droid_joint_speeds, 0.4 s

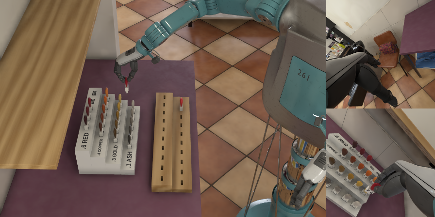R joints -33 68 27 104 36 -60 59, 368 -609 213, 5 -5 -100, 71 -70 7, 5, tips 15 37 124, 24 57 126, 6 57 125. L joints 28 33 -36 140 19 -110 51, 373 169 270, 0 0 -100, -100 0 0, 96, tips 15 12 123, 21 -106 124, 4 -106 125. Torso joints 479. Base. Camera 1169 433 1247, -51 -54 -67, -72 69 0

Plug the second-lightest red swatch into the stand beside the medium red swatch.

[1.27, 0.35, -1.31, -0.63, 0.29, 0.25, -0.04, 1.00, 0.000, 0.000, 0.000, 0.000, 0.000, 0.000, 0.000, 0.000, 0.000, 0.00, 0.00, 0.00, 0.00, 0.00, 0.00, 0.00, 0.00, 0.000, 0.000, 0.000, 0.000, 0.000, 0.000, 0.000, 0.000, 0.000, 0.000, 0.000, 0.000, 0.000]
